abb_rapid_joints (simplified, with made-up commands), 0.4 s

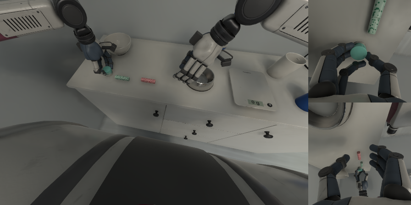R joints 112 38 98 109 -77 -74 -108, 553 -37 105, -5 44 -90, -100 0 5, 50, tips 0 -35 145, 23 33 147, 0 33 146, -23 33 147. L joints 117 64 83 111 -89 -86 53, 565 325 33, 1 -1 -100, -99 -11 -1, 30, tips 0 21 143, 23 -21 146, 0 -26 146, -23 11 137. Torso joints 93. Camera 241 11 406, 45 9 -89, 20 -98 0
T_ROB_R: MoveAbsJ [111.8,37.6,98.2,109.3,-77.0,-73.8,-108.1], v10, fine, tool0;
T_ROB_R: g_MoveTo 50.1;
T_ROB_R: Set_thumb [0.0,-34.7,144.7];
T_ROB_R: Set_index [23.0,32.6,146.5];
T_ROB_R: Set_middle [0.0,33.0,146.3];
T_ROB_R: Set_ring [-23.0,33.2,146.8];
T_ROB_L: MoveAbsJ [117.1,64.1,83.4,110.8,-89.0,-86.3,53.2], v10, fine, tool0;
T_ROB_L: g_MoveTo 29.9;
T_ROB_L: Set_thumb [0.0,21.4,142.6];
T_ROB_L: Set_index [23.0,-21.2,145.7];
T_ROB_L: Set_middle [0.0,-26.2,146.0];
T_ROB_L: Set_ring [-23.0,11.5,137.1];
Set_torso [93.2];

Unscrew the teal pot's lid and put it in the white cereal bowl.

T_ROB_R: MoveAbsJ [112.1,37.4,98.3,109.1,-76.9,-73.9,-108.0], v10, fine, tool0;
T_ROB_R: g_MoveTo 49.8;
T_ROB_R: Set_thumb [0.0,-35.0,145.0];
T_ROB_R: Set_index [23.0,32.7,146.5];
T_ROB_R: Set_middle [0.0,32.6,146.2];
T_ROB_R: Set_ring [-23.0,33.4,146.8];
T_ROB_L: MoveAbsJ [115.6,64.0,84.0,111.6,-90.1,-86.5,97.2], v20, fine, tool0;
T_ROB_L: g_MoveTo 15.0;
T_ROB_L: Set_thumb [0.0,-12.3,124.5];
T_ROB_L: Set_index [23.0,1.8,137.9];
T_ROB_L: Set_middle [0.0,-1.0,138.2];
T_ROB_L: Set_ring [-23.0,12.3,137.1];
Set_torso [92.3];
